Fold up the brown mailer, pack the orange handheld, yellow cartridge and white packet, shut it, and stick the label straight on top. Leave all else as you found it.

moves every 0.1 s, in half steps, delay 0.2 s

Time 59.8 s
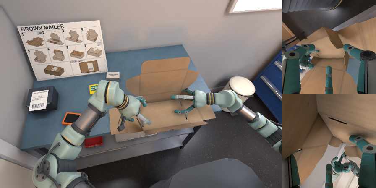C554 R553668368408534518479494402120t500431647i558534647m441534647e661661314 L505655334552585513417553483089t500553647i545474647m455474647e441630270

L400556418513490467500
L410574421516488465500
L418584424519488462500
L427596430517486464500
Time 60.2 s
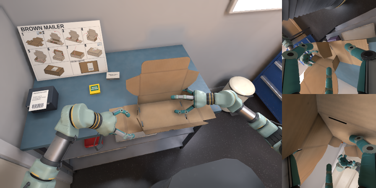C554 R553668367408535518479494402120t500432647i558534647m441534647e661661314 L487661321565574520428568484094t500555647i548472646m452473647e432633243

L439604438517486466500
Ri541502483 L461614454515488470500
L481618469513490475500
L503612490510492480500
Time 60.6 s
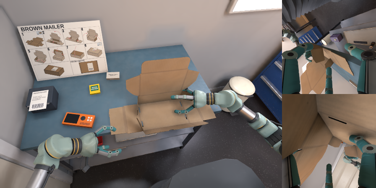C554 R553668367408535518479494402120t500432646i558533647m441534647e661661314 L476673310576558530443581486094t500555647i548472646m452473647e430633221

L515594509508492484500
L526554530
L530512542502498496500
L526470536
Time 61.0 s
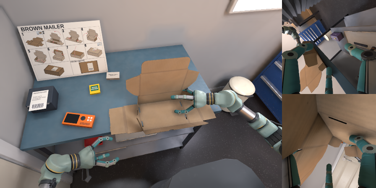C554 R553668367408535518479494402120t500432646i558533647m441534647e661661314 L473694306582543539458590490094t500555647i548472646m452473647e434644218

L520444522501502502500
L519424518507504505500
Ri541502483 L526412523510506510500
L539406533516508518500
